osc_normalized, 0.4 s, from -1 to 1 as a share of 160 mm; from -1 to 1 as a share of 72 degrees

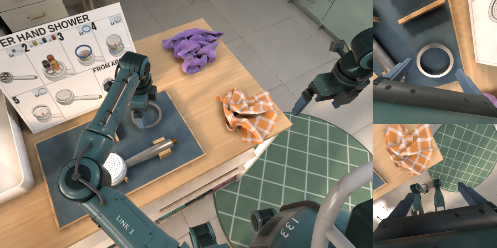R 380 -170 219, 0 0 -100, 0 -100 0, 110. L 562 279 70, 0 -1 -100, 95 -31 0, 110. Base. Camera 126 265 751, 46 -14 -88, -22 -97 4

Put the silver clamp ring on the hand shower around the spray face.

[0.000, 0.000, 0.000, 0.000, 0.000, 0.000, -1.00, 0.005, -0.008, -0.150, 0.005, 0.004, 0.001, -1.00, 0.000, 0.000, 0.000]
